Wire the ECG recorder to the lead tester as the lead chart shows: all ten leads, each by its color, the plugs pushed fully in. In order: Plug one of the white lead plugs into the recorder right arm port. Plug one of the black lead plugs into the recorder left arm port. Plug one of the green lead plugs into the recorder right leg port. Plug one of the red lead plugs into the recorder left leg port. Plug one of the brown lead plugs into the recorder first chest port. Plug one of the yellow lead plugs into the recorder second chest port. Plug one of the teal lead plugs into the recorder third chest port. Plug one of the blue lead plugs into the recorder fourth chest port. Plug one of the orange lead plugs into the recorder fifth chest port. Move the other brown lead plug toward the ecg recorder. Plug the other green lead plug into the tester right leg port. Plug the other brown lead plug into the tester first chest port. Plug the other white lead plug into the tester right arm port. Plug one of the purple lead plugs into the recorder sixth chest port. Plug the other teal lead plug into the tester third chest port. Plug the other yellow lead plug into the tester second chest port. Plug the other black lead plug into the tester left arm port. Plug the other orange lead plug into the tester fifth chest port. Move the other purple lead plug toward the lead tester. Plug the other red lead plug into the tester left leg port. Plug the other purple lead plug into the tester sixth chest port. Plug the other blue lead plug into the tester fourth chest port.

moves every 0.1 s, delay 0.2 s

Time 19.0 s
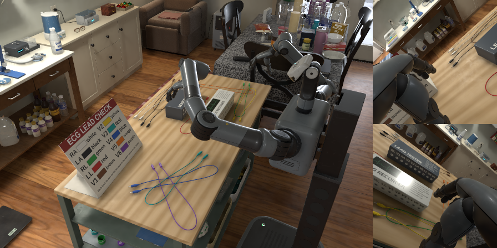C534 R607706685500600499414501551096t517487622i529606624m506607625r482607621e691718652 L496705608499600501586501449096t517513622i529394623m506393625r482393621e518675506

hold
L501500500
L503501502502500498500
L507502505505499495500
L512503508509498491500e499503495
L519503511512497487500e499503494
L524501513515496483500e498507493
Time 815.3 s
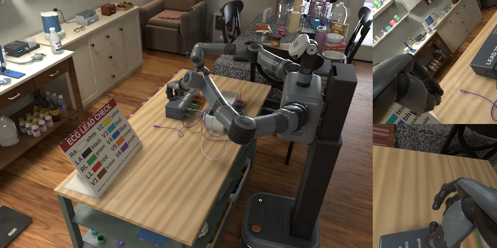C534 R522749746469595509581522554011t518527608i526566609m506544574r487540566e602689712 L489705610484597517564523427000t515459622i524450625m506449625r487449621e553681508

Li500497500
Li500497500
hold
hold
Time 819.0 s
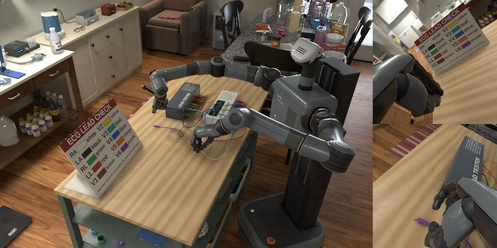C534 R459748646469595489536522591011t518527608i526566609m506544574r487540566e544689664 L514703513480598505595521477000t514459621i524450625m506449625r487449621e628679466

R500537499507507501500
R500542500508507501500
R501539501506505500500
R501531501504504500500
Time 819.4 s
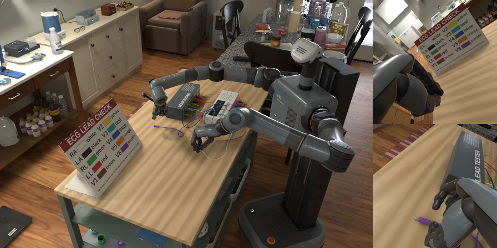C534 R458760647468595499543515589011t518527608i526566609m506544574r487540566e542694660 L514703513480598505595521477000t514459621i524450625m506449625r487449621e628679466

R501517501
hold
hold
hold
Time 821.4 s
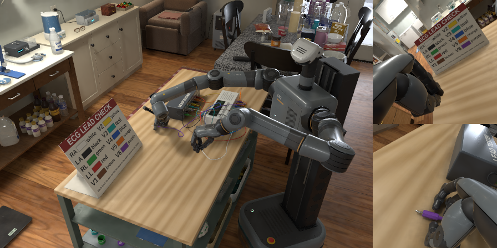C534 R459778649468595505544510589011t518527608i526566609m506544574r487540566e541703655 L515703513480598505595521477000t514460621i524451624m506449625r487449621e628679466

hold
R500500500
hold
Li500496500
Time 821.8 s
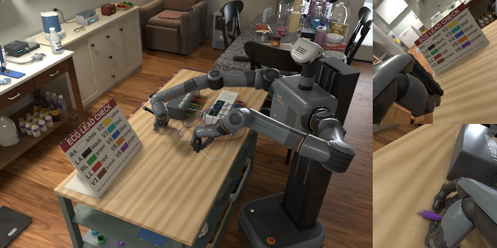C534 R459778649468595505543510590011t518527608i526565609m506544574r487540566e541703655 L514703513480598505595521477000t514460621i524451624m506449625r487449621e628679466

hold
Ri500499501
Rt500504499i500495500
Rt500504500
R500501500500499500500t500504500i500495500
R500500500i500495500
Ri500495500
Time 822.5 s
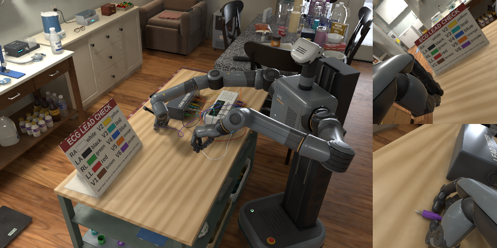C534 R459778649468595505543510590006t518530608i525561609m506544574r487540566e541703655 L515703513480598505595521477000t514460621i524451625m506449625r487449621e628679466

Rt500502500i500495500
R500501500t500503500i500499500
Rt500503498i500497498
Rt501509495i499491494m500500497r500500497
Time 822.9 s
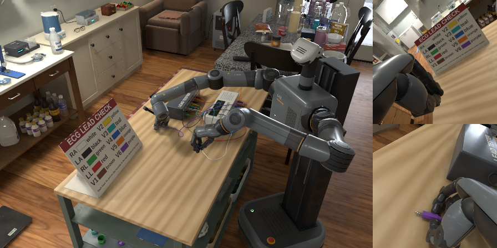C534 R459778649468595505543510590001t518532608i525556609m506544574r487540566e541703655 L515703513480598505595521477000t514460621i524451625m506449625r487449621e628679466

Rt502514492i499486490
R499501500t502514493m500500497r500500497
Rt503514494i499486492m500500497r500500497
R500500500t503510497i499490495m500500497r500500497
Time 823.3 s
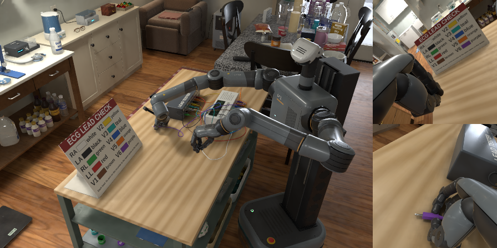C534 R459778649468595505543510590000t516534606i525555608m506544572r487540564e541703655 L514703513480598505595521477000t514459621i524451625m506449625r487449621e628679466

Rt503505498i500494497m500500497r500500497
R500500500m500500497r500500497
R503490497t503507497i500492496m500500497
R507476493499500501500t502506498i499494497m500500497r500501498
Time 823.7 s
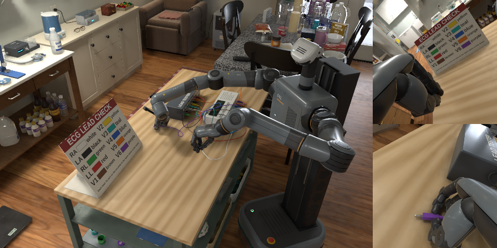C534 R459778649468595505543510590000t516534607i525555608m506544568r487540560e541703655 L515703513480598505595521477000t514459621i524450625m506449625r487449621e628679466

R513462487496497501500t502508497i499493496m500500497r500501498
R521454480493494501500t502509496i499491494m500501498
R527453474490492501500t503511495i499489493r500501499
R530455470488491500500t504513494i499488492m500501499
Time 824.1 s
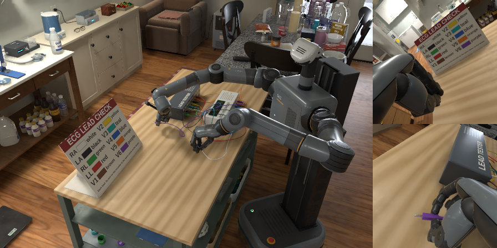C534 R464766645467594500540514591000t516534607i525555608m506544564r487541558e542697661 L514704512480598505595521477000t514459621i524450625m506449625r487449621e628679466

R533459467487490499500t504514493i499487491r500502499
R534463466488490499500t504515493i499486491
R531469469490492499500
R525476474493495499500i499486490
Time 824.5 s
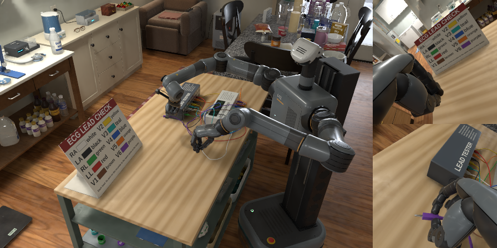C534 R477747631467592479527530592000t516534607i525554608m506545563r486543556e549687675 L514703513480598505595521477000t514459621i524450625m506449625r487449621e628679466

R516487483496498499500
R506495492498499499500 Li500497500
hold
Rt504510495i499490493
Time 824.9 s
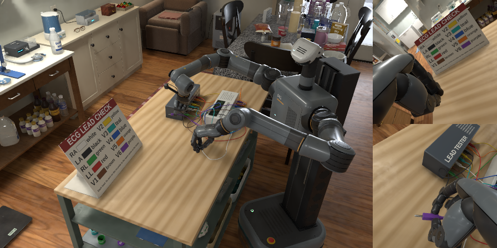C534 R487739621469590470521538590000t516535607i525554609m506545563r486543556e552683679 L515703512480598505595521477000t514459621i524450625m506449625r487449621e628679466

Rt504506498i500493496
hold
hold
R500501500
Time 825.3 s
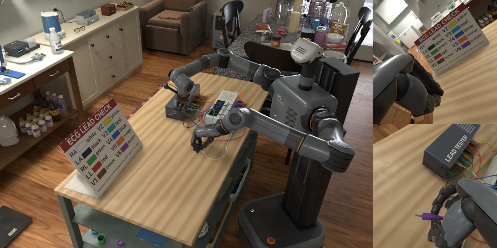C534 R487739621470590469521538590000t517534607i525554609m506545563r486543556e552683679 L515703513480598505595521477000t514460621i524451624m506449625r487449621e628679466

hold
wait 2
B500500499
B500500492
B500500480
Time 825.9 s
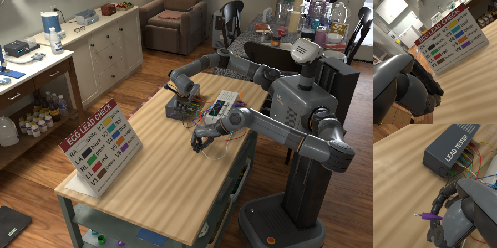C534 R487739621470590469521538590000t517534607i525554609m506545563r486543556e552683679 L514703513480598505595521477000t514460621i524451624m506449625r487449621e628679466

B500500465
R499500503 L499500503 B500500453
B500500444
R501500502 B500500437
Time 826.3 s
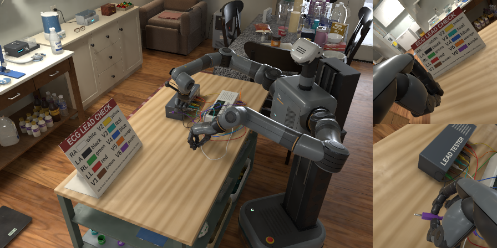C534 R488739629468590471526538589000t517534607i525554609m506545563r486543556e557683684 L511704519480598506594521472000t514460621i524451624m506449625r487449621e621679468

L500499501 B500500431
B500500426
R500500501 Li500496500 B500500423
B500500423
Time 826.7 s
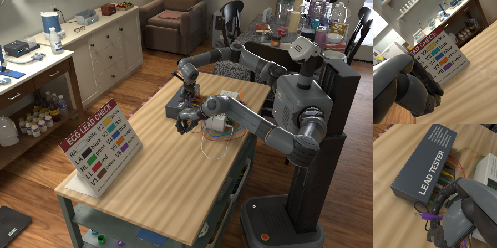C534 R498739659464590477542538583000t517534607i525554609m506545563r486543556e575683700 L499704547482598509587521455000t514460621i524451624m506449625r487449621e598679475

B500500424
B500500429
B500500435
B500500443
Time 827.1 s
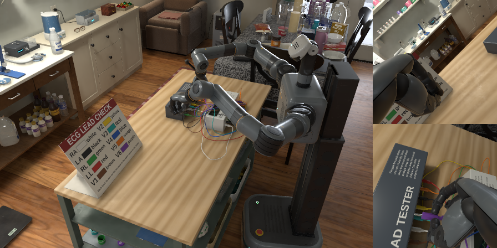C534 R517739693459590486560538571000t517534607i525554609m506545563r486543556e601683714 L492703583484598513575520437000t514460621i524451625m506449625r487449621e572679490

B500500453
L500500498 B500500464
R499499498 B500500477
B500500489
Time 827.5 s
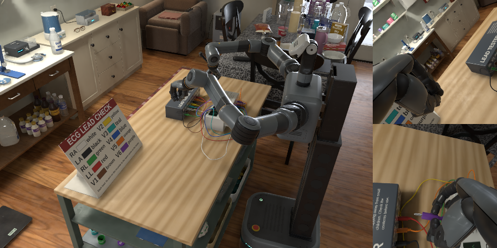C534 R537739715457590493571538559000t517534607i525554609m506545563r486543556e624683720 L493703611487598516562520424000t514460621i524451625m506449625r487449621e555679506

R499499498 L500500497
hold
hold
R500500500 L500500501
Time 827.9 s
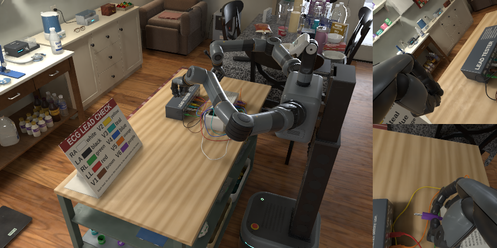C534 R542739719457590495574538556000t517534607i525554609m506545563r486543556e629683721 L494703618487598516559521422000t514460621i524450625m506449625r487449621e551679510

hold
hold
hold
R488499505 L502504515
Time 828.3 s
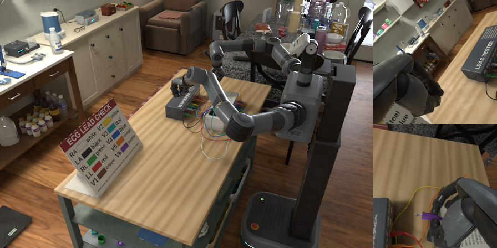C534 R542739719457590495574538556000t517534607i525554609m506545563r486543556e629683721 L494703618487598516559521422000t514460621i524450625m506449625r487449621e551679510

R477500511499498501500 L504510532501501500500
R475513514494491503500i499492495 L503516547502503501500i500497500
R480527513490485505500t502509496i499491494 L504520556504505503500t501500500
R490532508490485505500t503511495i499489493 L507521561505506504500e481516537
